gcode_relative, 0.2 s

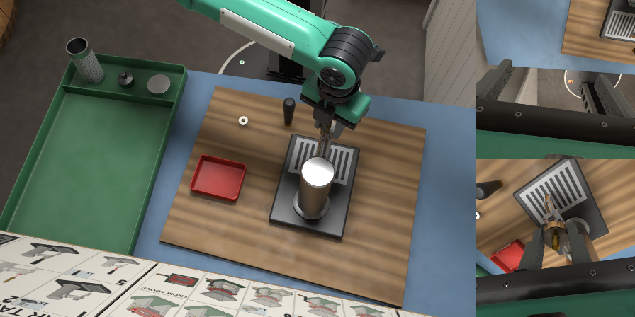R 554 209 1005, 0 0 -100, 34 94 0, 30. L 499 469 1219, 0 0 -100, 0 -100 0, 110. Camera 1019 225 1785, -41 -19 -89, -30 95 -6

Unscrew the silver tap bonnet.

T1 G91 G1 X0.0 Y0.0 Z0.0 A0.0 B0.0 C3.0 S0.0
